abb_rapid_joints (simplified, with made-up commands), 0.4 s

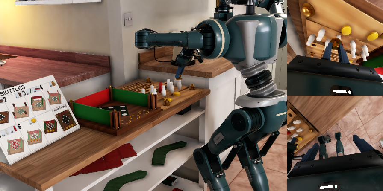R joints 120 41 -93 108 -63 98 -112, 389 -150 1049, 0 0 -100, 0 -100 0, 110. L joints 91 46 -101 135 -116 94 -57, 368 182 845, 32 20 -93, -53 85 0, 22. Torso joints 307. Base. Camera -1144 1167 1295, 85 -43 -30, -46 -89 -4
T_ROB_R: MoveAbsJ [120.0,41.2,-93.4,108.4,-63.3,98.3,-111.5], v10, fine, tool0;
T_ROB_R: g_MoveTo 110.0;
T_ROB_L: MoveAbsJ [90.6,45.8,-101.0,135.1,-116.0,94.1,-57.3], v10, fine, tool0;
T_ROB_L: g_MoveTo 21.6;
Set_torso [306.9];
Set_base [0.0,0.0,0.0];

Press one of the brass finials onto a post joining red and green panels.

T_ROB_L: MoveAbsJ [96.6,64.3,-96.5,138.2,-108.5,97.5,-64.0], v300, fine, tool0;
T_ROB_L: g_MoveTo 11.1;
